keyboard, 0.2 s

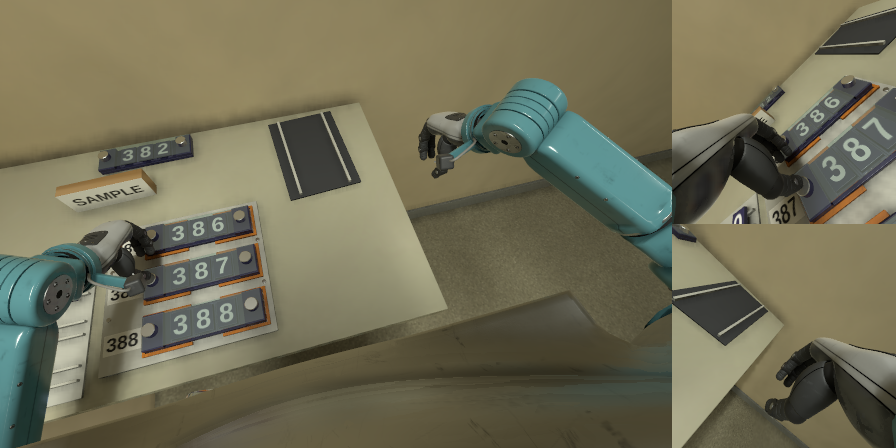R 181 460 379, 0 100 0, -26 1 97, 30, tips 15 24 124, 21 69 126, 4 69 125. L -332 501 195, 0 100 1, 26 1 -97, 31, tips 15 -24 125, 21 -69 126, 4 -70 125. Base. Camera 556, 0 88 47, 100 0 0

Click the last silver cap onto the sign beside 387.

L> f5
